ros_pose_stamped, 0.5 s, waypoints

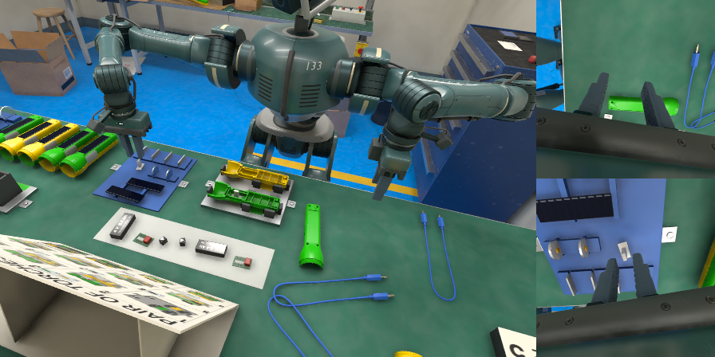R 371 -358 62, 0 0 -100, 15 -99 0, 20. L 369 271 134, 0 0 -100, 100 1 0, 44. Base. Camera 894 137 571, -72 -16 -67, -27 96 6
right_pose: {position: {x: 0.3709, y: -0.3577, z: 0.0617}, orientation: {x: -0.997, y: -0.077, z: 0.000, w: 0.002}}
right_gripper: {position: 0.0201}
left_pose: {position: {x: 0.3692, y: 0.2713, z: 0.1338}, orientation: {x: 0.704, y: 0.710, z: 0.001, w: 0.002}}
left_gripper: {position: 0.0441}
base: {forward: 0.0000, left: 0.0000, turn_left: 0.000}

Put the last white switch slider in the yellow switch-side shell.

right_pose: {position: {x: 0.3712, y: -0.3562, z: 0.0402}, orientation: {x: -0.995, y: -0.101, z: -0.001, w: -0.001}}
left_pose: {position: {x: 0.3693, y: 0.2715, z: 0.1336}, orientation: {x: 0.704, y: 0.710, z: 0.001, w: 0.002}}
